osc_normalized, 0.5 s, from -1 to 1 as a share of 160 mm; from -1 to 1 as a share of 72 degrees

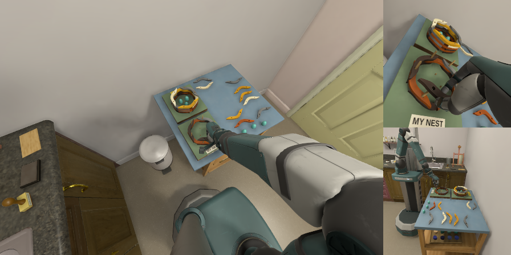R 169 429 103, -5 2 -100, 35 94 0, 4, tips 16 32 124, 16 58 126, 7 44 69. Base. Head 62 63. Camera -30 229 740, 21 40 -89, 88 -47 0

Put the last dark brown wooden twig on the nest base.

[-0.001, -0.001, -0.054, 0.000, 0.000, 0.000, 1.00, 0.000, 0.000, 0.000, 0.000, 0.000, 0.000, 0.000, 0.000, 0.000, 0.000, 0.000, 0.000, 0.000, 0.000]
